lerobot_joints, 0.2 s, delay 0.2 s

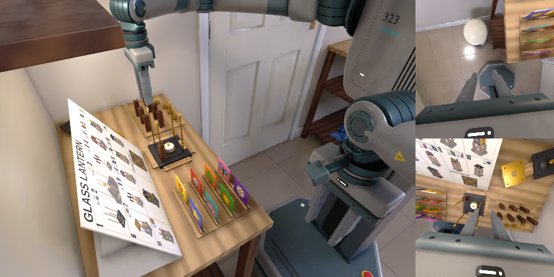R joints 81 62 -76 99 87 -95 32, 594 -428 211, 1 1 -100, 7 -100 -1, 36. L joints 88 38 -94 138 85 -88 103, 407 140 178, 0 0 -100, 6 -100 0, 46. Torso joints 754. Base. Camera 719 265 630, -33 -67 -66, -90 45 -1
{"right_j1.pos": 80.6, "right_j2.pos": 61.7, "right_j3.pos": -76.4, "right_j4.pos": 98.7, "right_j5.pos": 86.7, "right_j6.pos": -95.1, "right_j7.pos": 32.4, "right_grip.pos": 28, "left_j1.pos": 88.1, "left_j2.pos": 38.0, "left_j3.pos": -94.0, "left_j4.pos": 137.6, "left_j5.pos": 85.0, "left_j6.pos": -87.8, "left_j7.pos": 103.4, "left_grip.pos": 36, "t1.pos": 754.2, "forward.pos": 0.0, "left.pos": 0.0, "turn_left.pos": 0.0}

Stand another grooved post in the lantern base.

{"right_j1.pos": 74.9, "right_j2.pos": 65.8, "right_j3.pos": -77.5, "right_j4.pos": 90.8, "right_j5.pos": 84.0, "right_j6.pos": -88.3, "right_j7.pos": 20.5, "right_grip.pos": 28, "left_j1.pos": 88.1, "left_j2.pos": 38.0, "left_j3.pos": -94.0, "left_j4.pos": 137.5, "left_j5.pos": 85.1, "left_j6.pos": -87.8, "left_j7.pos": 103.4, "left_grip.pos": 36, "t1.pos": 754.1, "forward.pos": 0.0, "left.pos": 0.1, "turn_left.pos": 0.0}
